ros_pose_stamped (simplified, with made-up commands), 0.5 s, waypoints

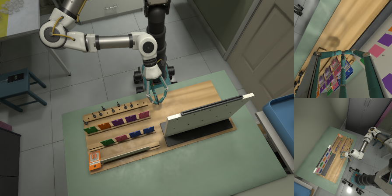R 479 -72 90, 48 10 -87, 84 24 49, 10, tips 0 -11 199, 10 6 199, -11 6 199. Base. Camera 851 -149 889, -44 3 -90, 13 99 -4
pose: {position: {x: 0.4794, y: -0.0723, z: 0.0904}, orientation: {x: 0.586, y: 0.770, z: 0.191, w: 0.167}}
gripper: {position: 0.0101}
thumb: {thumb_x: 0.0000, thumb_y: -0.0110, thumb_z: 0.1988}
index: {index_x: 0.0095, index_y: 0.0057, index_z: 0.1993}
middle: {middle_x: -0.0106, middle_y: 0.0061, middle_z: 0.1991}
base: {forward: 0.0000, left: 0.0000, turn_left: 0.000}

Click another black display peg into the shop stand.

pose: {position: {x: 0.5157, y: 0.0789, z: 0.1177}, orientation: {x: 0.530, y: 0.649, z: 0.411, w: 0.359}}
gripper: {position: 0.0000}
thumb: {thumb_x: 0.0000, thumb_y: -0.0012, thumb_z: 0.1954}
index: {index_x: -0.0037, index_y: -0.0021, index_z: 0.1938}
middle: {middle_x: 0.0027, middle_y: -0.0017, middle_z: 0.1936}
